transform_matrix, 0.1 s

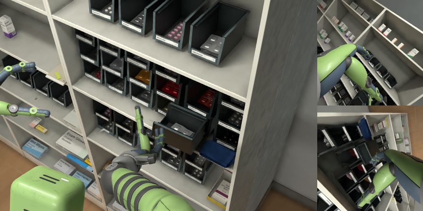R 482 190 210, 84 51 16, 34 -27 -90, 118, tips 15 -28 141, 23 110 144, 6 110 144. L 252 323 463, 86 -50 -12, -51 -83 -21, 118, tips 15 27 141, 23 -110 144, 6 -110 144. Camera -89 -289 1086, 54 41 -74, 57 -82 -4
right matrix: 0.420 0.336 0.843 0.482 -0.815 -0.268 0.513 0.190 0.399 -0.903 0.162 0.210; gripper: 0.118; thumb: 0.015 -0.028 0.141; index: 0.023 0.110 0.144; middle: 0.006 0.110 0.144
left matrix: -0.005 -0.511 0.860 0.252 -0.236 -0.835 -0.497 0.323 0.972 -0.205 -0.116 0.463; gripper: 0.118; thumb: 0.015 0.027 0.141; index: 0.023 -0.110 0.144; middle: 0.006 -0.110 0.144

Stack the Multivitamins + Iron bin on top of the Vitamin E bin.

right matrix: 0.268 0.251 0.930 0.487 -0.896 -0.290 0.336 0.217 0.354 -0.924 0.147 0.179
left matrix: -0.006 -0.512 0.859 0.252 -0.236 -0.834 -0.499 0.324 0.972 -0.206 -0.116 0.463
